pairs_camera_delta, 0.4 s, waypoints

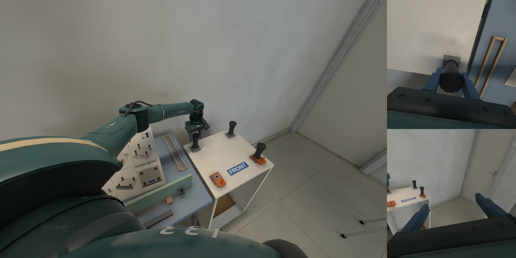R 474 293 62, 33 -50 80, 89 -13 -44, 110. L 13 55 761, 0 79 61, -91 25 -33, 46. Base. Head 33 39. Camera 1333, 0 -78 -63

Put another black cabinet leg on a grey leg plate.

R: position x=+0 y=-1 z=+1 rotation rx=-0.1 ry=+0.0 rz=+0.0 | L: position x=-1 y=+0 z=+8 rotation rx=+1.0 ry=+38.0 rz=+28.6 grip=-9 | base forward=+0 left=+0 turn_left=+0.0
